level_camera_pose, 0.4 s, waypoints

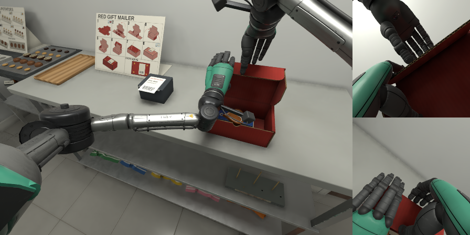R 201 234 477, -1 100 -1, 37 1 93, 55, tips 15 11 124, 21 81 125, 4 81 126, -13 81 122, -28 83 109. L 165 283 510, 34 40 85, -15 92 -38, 96, tips 15 10 124, 21 -98 126, 4 -103 125, -12 -104 122, -28 -102 103. Base. Head 22 38. Camera 1326, -3 69 73, 100 4 0
R550559369499600499537501593055t500500500i500500500m500500500r500500500l500500500 L541571378534540585485592462096t500500500i500500500m500500500r500500500l500500500 B500500500 E500500

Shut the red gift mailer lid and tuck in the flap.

R550560369498600497537503593049t500505500i500499500m500499500l500501500 L533568366533545583483589458094t500499500i499502500
